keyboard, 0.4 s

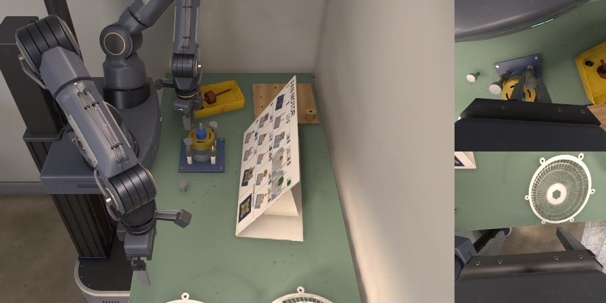R -171 830 485, 0 100 0, 0 0 -100, 110. L -124 969 1045, 1 100 0, 30 0 95, 24. Base. Camera 1086, 0 73 69, 100 0 0

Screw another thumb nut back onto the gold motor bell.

L> e42 z15
